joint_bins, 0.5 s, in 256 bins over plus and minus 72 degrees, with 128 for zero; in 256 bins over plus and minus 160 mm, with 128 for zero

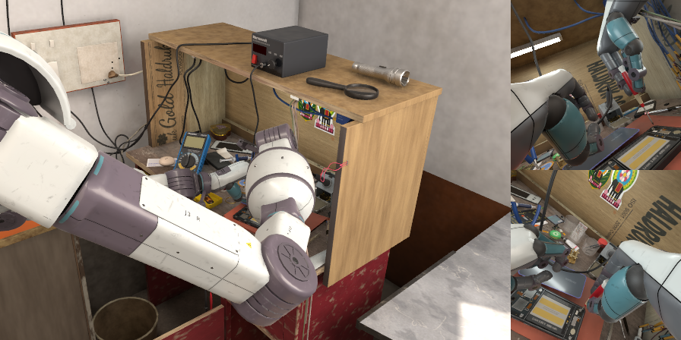R joints 62 25 -58 89 29 -64 40, 788 -2 866, 3 7 -100, 97 26 4, 0, tips 22 44 153, 24 70 155, 9 56 79. L joints 28 21 -26 90 -24 -8 55, 791 97 828, 69 -31 -65, -65 11 -75, 0, tips 24 -45 133, 27 -72 136, 9 -54 92. Torso joints 527. Base. Camera -74 -853 1592, 58 66 -47, 76 -65 3

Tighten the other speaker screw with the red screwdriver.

134 129 125 118 156 140 90 0 128 128 128 128 128 128 128 128 128 128 128 128 128 128 128 128 0 128 128 128 128 128 128 128 128 128 128 128 128 128
